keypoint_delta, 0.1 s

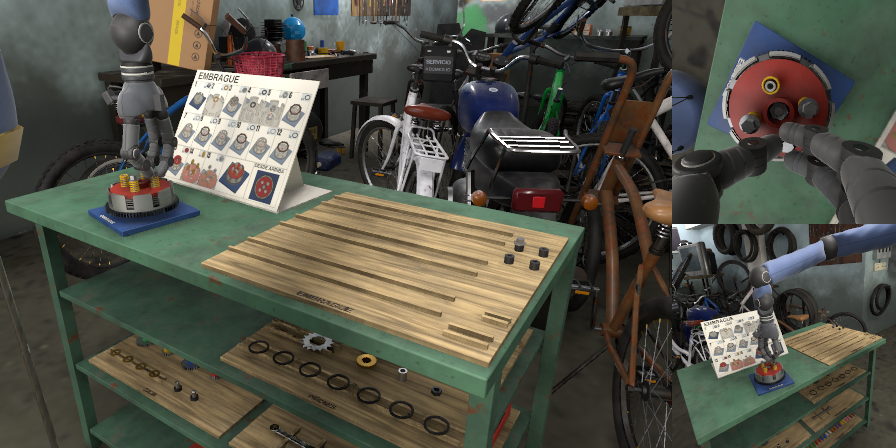R -380 296 1050, 0 100 2, 34 -2 94, 0, tips 0 -13 174, 15 5 174, -15 11 175. Base. Camera 403, 0 37 93, 100 0 0

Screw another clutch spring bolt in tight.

R503502500500500497500501498t500499502i500500499m500500501
